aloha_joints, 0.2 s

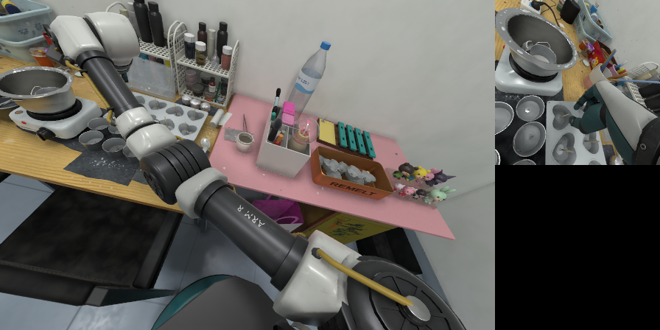R joints 91 -14 45 -4 -78 -4, 813 -67 70, 3 -2 -100, 97 25 3, 6, tips 15 32 125, 15 62 126, 6 43 73, -9 40 65, -21 39 59. Torso joints 91. Base. Head -38 36. Camera 231 -55 429, 39 -50 -78, -57 -79 22
[1.594, -0.247, 0.786, -0.074, -1.353, -0.069, 0.06, 0.015, 0.032, 0.125, 0.015, 0.062, 0.126, 0.006, 0.043, 0.073, -0.009, 0.040, 0.065, -0.021, 0.039, 0.059, 0.091, 0.000, 0.000, 0.000, -0.661, 0.628]

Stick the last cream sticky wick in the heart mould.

[1.619, -0.217, 0.869, -0.066, -1.452, -0.050, 0.06, 0.015, 0.032, 0.125, 0.015, 0.062, 0.126, 0.006, 0.043, 0.074, -0.009, 0.040, 0.065, -0.021, 0.039, 0.060, 0.091, 0.000, 0.000, 0.000, -0.660, 0.628]
